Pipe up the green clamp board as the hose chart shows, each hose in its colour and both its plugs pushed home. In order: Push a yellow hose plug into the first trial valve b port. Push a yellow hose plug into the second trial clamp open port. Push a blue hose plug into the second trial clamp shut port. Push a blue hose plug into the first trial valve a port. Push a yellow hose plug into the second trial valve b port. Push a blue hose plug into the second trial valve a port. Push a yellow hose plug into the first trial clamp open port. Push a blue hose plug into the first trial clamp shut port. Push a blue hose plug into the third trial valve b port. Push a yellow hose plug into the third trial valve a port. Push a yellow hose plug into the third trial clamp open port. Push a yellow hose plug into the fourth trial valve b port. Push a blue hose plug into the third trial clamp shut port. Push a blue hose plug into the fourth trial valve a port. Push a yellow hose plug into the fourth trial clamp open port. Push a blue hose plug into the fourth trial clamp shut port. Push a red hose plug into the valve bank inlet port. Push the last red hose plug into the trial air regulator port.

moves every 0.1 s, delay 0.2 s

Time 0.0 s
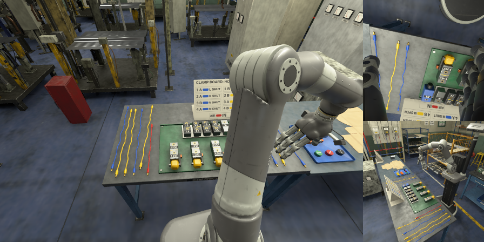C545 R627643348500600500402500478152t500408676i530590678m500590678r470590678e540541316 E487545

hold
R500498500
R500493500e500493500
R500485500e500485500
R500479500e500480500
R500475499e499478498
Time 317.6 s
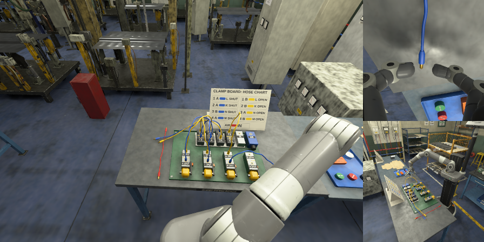C545 R679717357505600502533497594028t500474657i530625657m500525660r470625657e605590317 E487545

hold
R499500500
hold
R500505500
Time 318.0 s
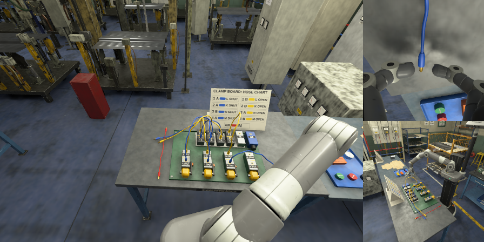C545 R679718357506600501533497594028t500474657i530625657m500525660r470625657e605591318 E487545

R500513499
R500519499500501500500
R500518499
R500511500
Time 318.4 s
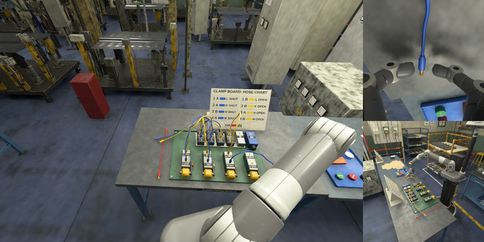C545 R679723357506600501534497594028t500474657i530625657m500525660r470625657e606594318 E487545

R500504500
hold
Rt500500501
hold
Rt500504501m500495501
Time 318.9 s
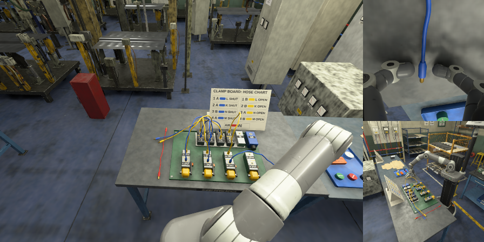C545 R679726357506600501534497594028t500474657i530625657m500525660r470625657e607596319 E487545

Rm500495500
R500501500t500504500m500495500
Rt500503500m500495500
Rt500503500m500495500
Rt500503500m500495500
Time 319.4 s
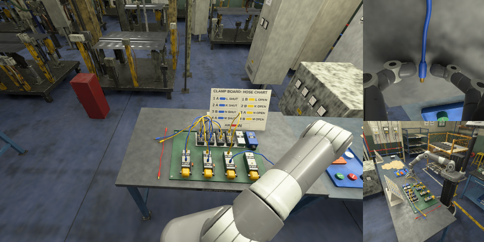C545 R679726357506600501534497594019t500477658i530625657m500520660r470625657e607596319 E487545

Rt500503500m500495500
Rt500504500m500495500
Rm500499500
Rt500502499i500499501m500494497r500499501
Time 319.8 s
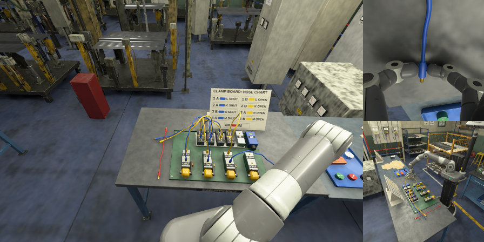C545 R679726357506600501534497594010t500480658i530625657m500514660r470625657e607596319 E487545

Rt500509494i500494505m500483489r500493506
Rt500515490i500493506m500473481
Rt500517489i500492506m500472479r500492506
Rt500518490i500492506m500471480r500492506
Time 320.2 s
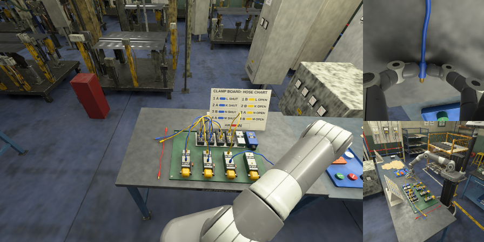C545 R679726357506600501534497594006t500482657i530621660m500512659r470621660e607596318 E487545

Ri500492506r500492506
Ri500492505r500492505
Ri500492505r500492505
R500495499i500492505r500492505
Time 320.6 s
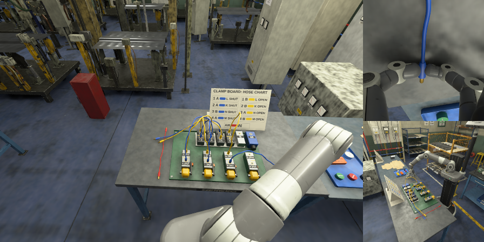C545 R679726357506600502534496594005t500483656i530616664m500512659r470612667e607596318 E487545

R499485499i500492505m500471479r500492505
R497471502500500502500i500492505r500492505
R494460505501499503500i500492505r500493504
R491455508501499504500i500492504r500495503
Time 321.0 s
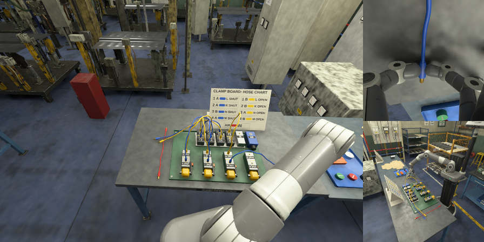C545 R679722357506600502534496594005t500484656i530607670m500512660r470604672e605591317 E487545

R486453513502499507500i500492504r500497501
R480455518503498510500i500493503
R476459521504497512500
R473464524505497513500i500498501r500497501
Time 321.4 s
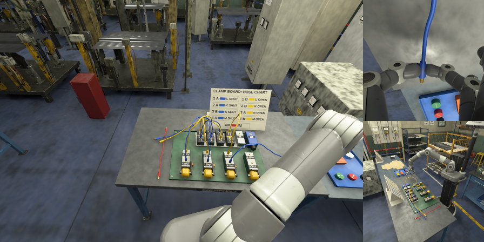C545 R674702361498600505532495595005t500484656i530598675m500512660r470597676e602580314 E487545

R470468526505498515500
R467472528505498516500
R464477530506497517500
R462481531506497518500
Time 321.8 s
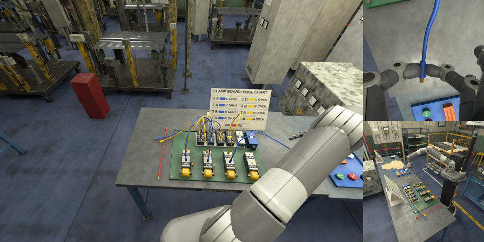C545 R661686372479597512530495595005t500484656i530595676m500512660r470595676e602578313 E487545

R461484530506498519500
R459489530506498519500
R458493530506498519500
R456497529505498518500
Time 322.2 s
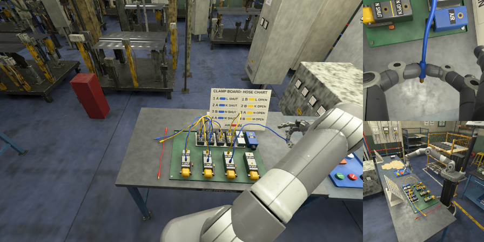C545 R647679384458589518528494596005t500484656i530595676m500511660r470594676e603582314 E487545

R455501527505498518500
R454504525506498517500
R455508523505499516500
R454512522505499515500
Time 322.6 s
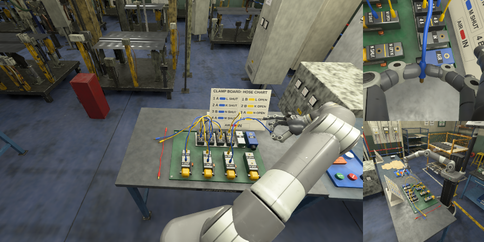C545 R625677398433570523526493596005t500484656i530595676m500511660r470594676e605592319 E487545

R453514520505499514500
R453517518504500512500
R454519515503500510500
R456521513502500508500
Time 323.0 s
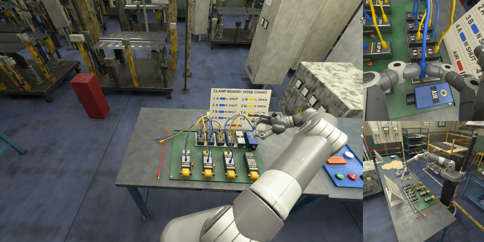C545 R604682407419553526526492596005t500484656i530595676m500511660r470594676e604599323 E487545

R459524511502500506500
R466524509502501504500
R474525506501501503500
R483522504
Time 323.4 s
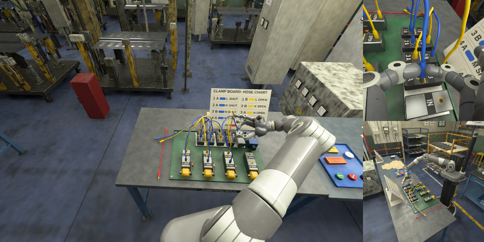C545 R585692413414542527526492596005t500484656i530595676m500511660r470594676e603605327 E487545

R490520502
R495513501
R498506500
R500501500
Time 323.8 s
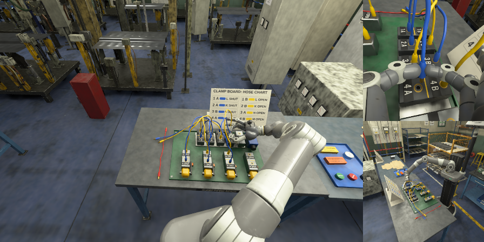C545 R578701415413540528527492596004t500484656i530595676m500511660r470594676e602611329 E487545

hold
hold
hold
hold
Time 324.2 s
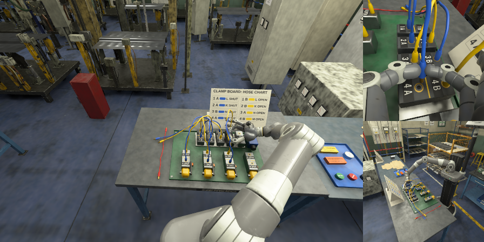C545 R578702415413541528527492596004t500484656i530595676m500511660r470594676e602611329 E487545

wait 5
R503504497m500472480
R506508495t500515492m500474483
R504508496t500514492m500475484
R500507499t500513493m500477485
R498506501m500477486
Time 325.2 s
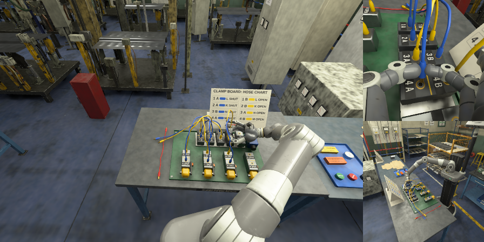C545 R580704414413541528527492596005t500484657i530595676m500511660r470594676e603612328 E487545

R498504501m500478486
Rt500512494m500479487
hold
hold
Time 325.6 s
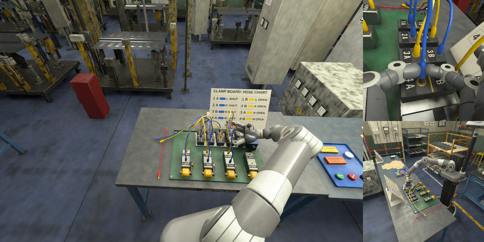C545 R579705414413541528527491596005t500483656i530595676m500512660r470594676e602614329 E487545

hold
hold
R503502500m500480488
R507501499
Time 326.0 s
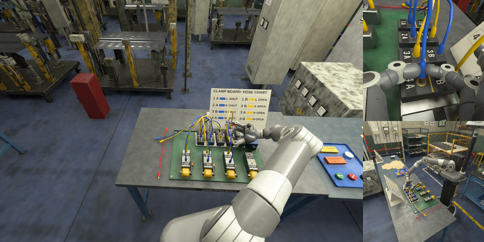C545 R579705414413541528527491596005t500483657i530595676m500512660r470594676e602613329 E487545

R509501498
R511502498
R511502498
R510502498
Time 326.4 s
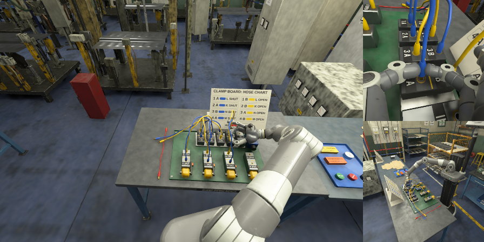C545 R582705414413541528527492596005t500483658i530595676m500511660r470594676e603615328 E487545

R507503498
R504504499
R499504500
R496505501
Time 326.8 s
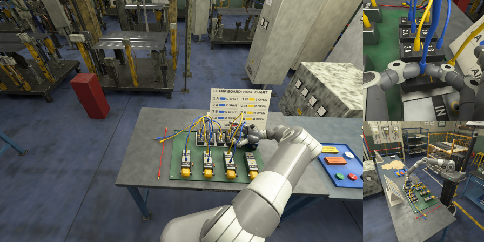C545 R584705413413540528527492596006t500482658i530595676m500511661r470594676e604616328 E487545

R496505501
R496504501
hold
hold
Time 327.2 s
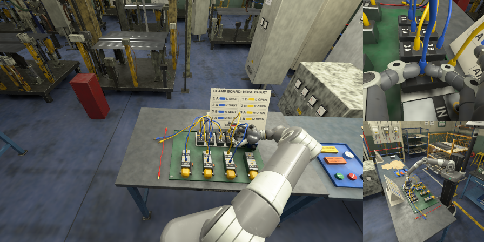C545 R583707413413541528527492596006t500482658i530595676m500511661r470594676e603617328 E487545

hold
hold
hold
hold
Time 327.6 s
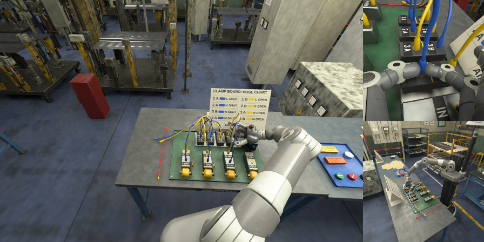C545 R583707413413541528527492596006t500482658i530595676m500511661r470594676e603616328 E487545

hold
hold
hold
Rm500481488
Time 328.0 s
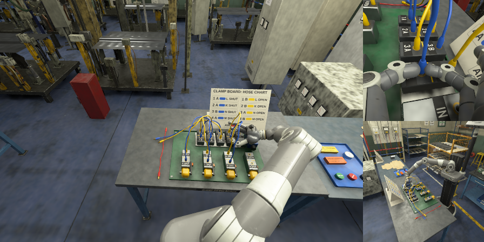C545 R583707413413541528527492596006t500482658i530595676m500511661r470594676e603616328 E487545

R499502501t500506496m500490495
R499501501t500499500m500499500
R498499501t500498500m500502500
R498496501t500497500m500503500
R497491501t500496500m500505500
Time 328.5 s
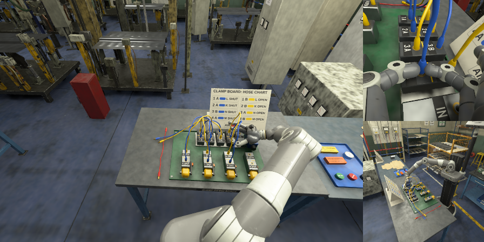C545 R583707413413541528527492596006t500482658i530595676m500511661r470594676e603616328 E487545

R496488501t500491501i500510495m500511500r500510495
R497492500t500493500i500517491r500519489
R499497500t500497500i500517490m500506500r500520488
Rt500500499i500516489r500519487
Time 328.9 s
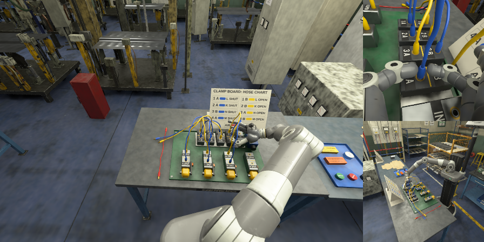C545 R582703414413541528527491596020t500476659i530600674m500519661r470599674e603613328 E487545

Ri500513490m500500499r500513491
Rt500501500i500510493r500508494
Rt500506500i500507494m500495499r500504496
R500500501t500505500m500495500r500502498
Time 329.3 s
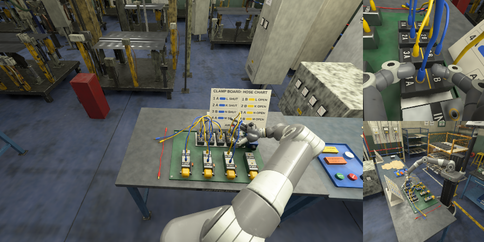C545 R582703414413541528527492596025t500474657i530619661m500523660r470622659e603612328 E487545

hold
R500500501t500503500m500495500
Rt500503500m500495500
Rt500503500m500495500
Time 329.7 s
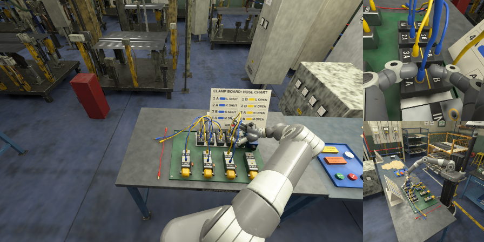C545 R582703414413541528527492596016t500479658i530620661m500518660r470625657e603613328 E487545

Rt500504500m500495500
Rt500504500m500495500
Rt500499500m500495500
R499502500t500503498i500505496m500494497r500499501
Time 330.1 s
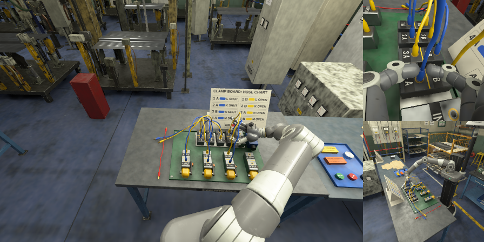C545 R582703414413541528527492596007t500482658i530619662m500512660r470625656e603613328 E487545

R499505500t500511493i500502498m500483489r500494506
R499507499t500519489i500498502m500474481r500493506
R499508499t500520488i500493505m500472479r500493506
R499510500i500493505m500472480r500492506
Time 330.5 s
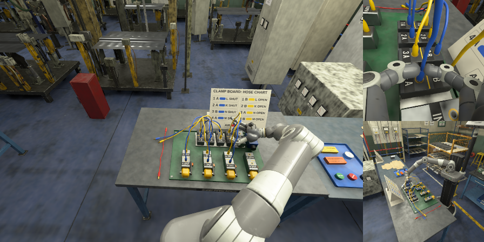C545 R582703415413540528527491596003t500483657i530620662m500510659r470622659e603614328 E487545

R499512500t500518489i500493505r500492506
R499511500i500492505r500492506
R500509500i500492505r500492505
Ri500493504r500492505
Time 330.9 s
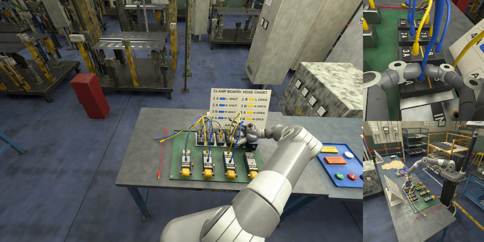C545 R582705415413540528527492596002t500484657i530611668m500510659r470613667e603615329 E487545

Ri500493504
Ri500494503r500494503
hold
Ri500496502r500496502
